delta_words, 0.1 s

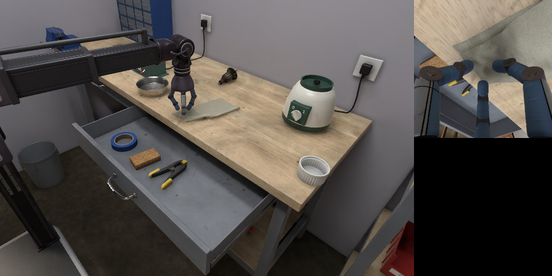R -79 533 886, 0 100 0, 92 0 -38, 32, tips 0 -24 146, 21 12 146, -20 12 147. Camera 727, 2 61 79, 100 -3 0

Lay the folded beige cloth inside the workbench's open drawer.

R down 17 open 1t500501500i500500500m500500500
